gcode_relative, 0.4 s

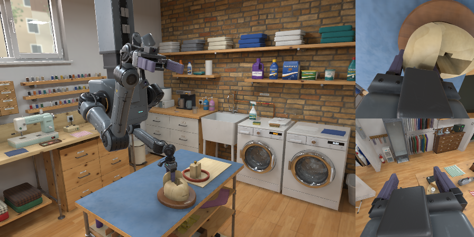R 684 -376 886, 95 -24 -21, -22 -97 10, 94. L 154 244 109, -2 1 -100, 92 -38 -2, 52. Base. Camera 1154 -928 903, -60 76 -23, 79 61 -3

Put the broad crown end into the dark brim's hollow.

T2 G91 G1 X-0.9 Y-0.5 Z-15.0 A0.0 B0.0 C0.0 S42.8
